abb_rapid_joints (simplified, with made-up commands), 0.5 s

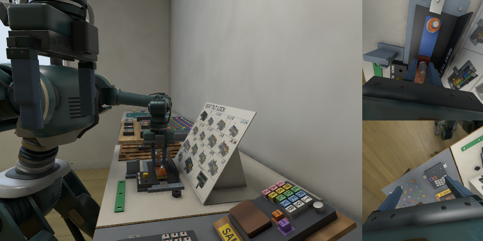R joints 10 121 3 102 123 -97 12, 334 -448 297, 0 0 -100, 0 100 0, 110. L joints 80 32 -88 118 81 -91 14, 362 75 49, 0 -1 -100, 95 30 0, 27. Torso joints 344. Base. Camera 518 -736 332, -9 99 -15, 100 9 1
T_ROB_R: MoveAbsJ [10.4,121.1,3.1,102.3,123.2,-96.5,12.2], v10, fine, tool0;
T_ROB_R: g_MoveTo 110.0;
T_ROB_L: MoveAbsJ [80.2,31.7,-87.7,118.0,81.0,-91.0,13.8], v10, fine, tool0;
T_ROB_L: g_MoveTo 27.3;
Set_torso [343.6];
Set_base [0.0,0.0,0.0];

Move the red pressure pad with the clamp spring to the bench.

T_ROB_L: MoveAbsJ [85.1,30.4,-82.8,117.8,88.1,-95.7,14.8], v150, fine, tool0;
T_ROB_L: g_MoveTo 0.2;
